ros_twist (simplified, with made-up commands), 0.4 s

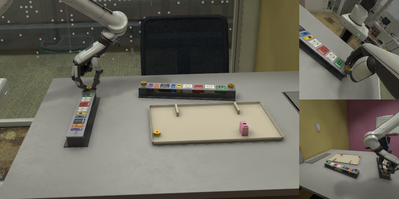R 526 136 65, 0 -2 -100, -100 -6 0, 17, tips 20 46 176, 33 85 177, 9 85 177, -14 60 80, -31 59 72. Base. Camera 624 -1525 741, 9 91 -41, 99 -11 -2

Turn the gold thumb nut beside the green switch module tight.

twist: {linear: {x: 0.000, y: -0.001, z: 0.001}, angular: {x: 0.00, y: 0.01, z: -0.33}}
gripper: {position: 0.022}
thumb: {thumb_x: -0.001, thumb_y: -0.023, thumb_z: 0.004}
index: {index_x: 0.001, index_y: 0.013, index_z: 0.002}
middle: {middle_x: 0.000, middle_y: 0.015, middle_z: 0.003}
ring: {ring_x: 0.000, ring_y: 0.000, ring_z: 0.000}
little: {little_x: 0.000, little_y: 0.000, little_z: 0.000}
cmd_vel: {linear: {x: 0.000, y: 0.000}, angular: {z: 0.000}}
